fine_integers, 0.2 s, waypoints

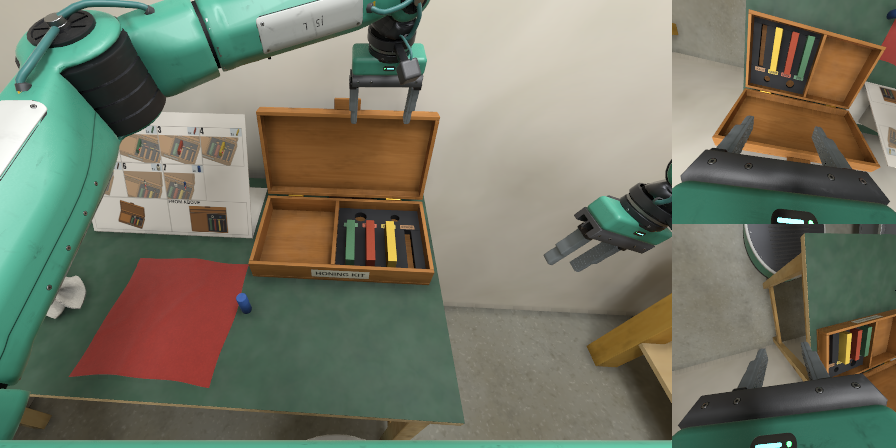R 441 -395 992, 0 34 -94, 1 94 34, 50. L 667 -84 1132, 17 -1 -99, 2 100 0, 87. Base. Head 0 48. Camera 134 -3 1435, 66 0 -75, 0 -100 0
44119,-39525,99190,148,30937,5461,4953,66719,-8411,113219,270,29724,-75,8657,0,0,0,2,8459

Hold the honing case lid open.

44115,-39545,99183,147,30932,5470,4953,66735,-8462,113222,266,29724,-68,8657,28,37,0,-1,8455
